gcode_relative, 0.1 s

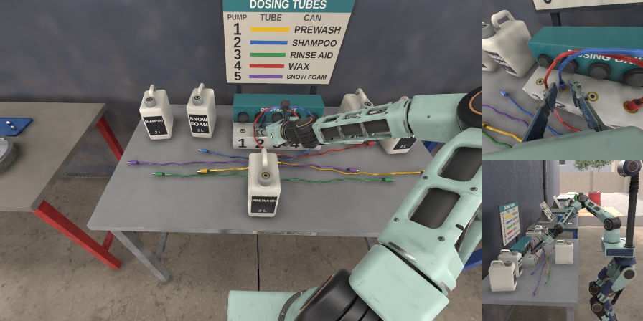R 670 73 876, 72 38 -58, 51 -86 7, 30. Base. Camera -2 137 1450, 66 2 -75, 3 -100 0

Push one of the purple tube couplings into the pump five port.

G91 G1 X-3.4 Y-1.6 Z2.6
